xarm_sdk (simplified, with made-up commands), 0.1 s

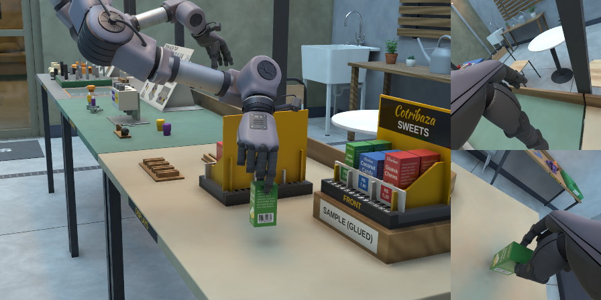R 276 -688 120, -8 2 -100, -51 -86 2, 14, tips 14 26 125, 22 67 126, 5 44 69, -11 40 61, -27 37 55. L 687 99 252, 23 -4 -97, -83 -54 -17, 96, tips 15 12 123, 26 -105 124, 5 -106 125, -16 -106 122, -40 -102 103. Base. Camera -365 -1534 460, 53 81 -25, 84 -55 1
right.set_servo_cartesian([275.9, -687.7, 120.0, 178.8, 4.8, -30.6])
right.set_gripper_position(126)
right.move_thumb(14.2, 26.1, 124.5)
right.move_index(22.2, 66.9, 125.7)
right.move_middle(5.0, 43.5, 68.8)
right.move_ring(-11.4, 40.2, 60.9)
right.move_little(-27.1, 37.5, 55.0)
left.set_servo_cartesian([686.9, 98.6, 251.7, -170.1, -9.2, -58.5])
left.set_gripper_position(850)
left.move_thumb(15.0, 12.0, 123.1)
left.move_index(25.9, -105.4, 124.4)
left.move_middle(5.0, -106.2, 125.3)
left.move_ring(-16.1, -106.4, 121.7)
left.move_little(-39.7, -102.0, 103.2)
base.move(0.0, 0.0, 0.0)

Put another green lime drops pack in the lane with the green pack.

right.set_servo_cartesian([290.2, -673.1, 162.0, 179.3, 4.7, -25.0])
right.set_gripper_position(2)
right.move_thumb(16.5, 37.7, 122.1)
right.move_index(21.3, 55.1, 122.6)
right.move_middle(5.0, 43.5, 66.6)
right.move_ring(-11.4, 40.2, 58.5)
right.move_little(-27.1, 37.5, 53.6)
left.set_servo_cartesian([686.8, 98.6, 251.7, -170.0, -9.2, -58.6])
